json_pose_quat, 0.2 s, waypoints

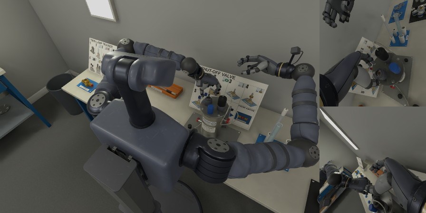R 562 -169 476, -47 84 -28, 87 49 0, 50, tips 15 14 124, 24 79 126, 6 80 125, -10 40 66, -21 39 60. L 490 -53 322, 0 0 -100, -67 74 0, 52, tips 15 -14 125, 24 -80 125, 6 -80 126, -10 -40 67, -22 -39 59. Base. Camera -184 -274 1034, 51 43 -75, 53 -84 -12
{"right": {"position": [0.562, -0.169, 0.476], "rotation": [0.519, -0.406, -0.688, -0.303], "gripper": 0.050, "thumb": [0.015, 0.014, 0.124], "index": [0.024, 0.079, 0.126], "middle": [0.006, 0.080, 0.125], "ring": [-0.010, 0.040, 0.066], "little": [-0.021, 0.039, 0.060]}, "left": {"position": [0.490, -0.053, 0.322], "rotation": [0.000, 0.359, -0.933, 0.001], "gripper": 0.052, "thumb": [0.015, -0.014, 0.125], "index": [0.024, -0.080, 0.125], "middle": [0.006, -0.080, 0.126], "ring": [-0.010, -0.040, 0.067], "little": [-0.022, -0.039, 0.059]}, "base": [0.000, 0.000, 0.000]}

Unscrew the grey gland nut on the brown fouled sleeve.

{"right": {"thumb": [0.015, 0.015, 0.124], "index": [0.024, 0.080, 0.126]}, "left": {"position": [0.490, -0.053, 0.306], "rotation": [-0.001, 0.359, -0.933, -0.001], "gripper": 0.055, "thumb": [0.015, -0.012, 0.125], "index": [0.024, -0.082, 0.125], "middle": [0.006, -0.082, 0.126], "ring": [-0.010, -0.041, 0.066], "little": [-0.021, -0.039, 0.059]}}
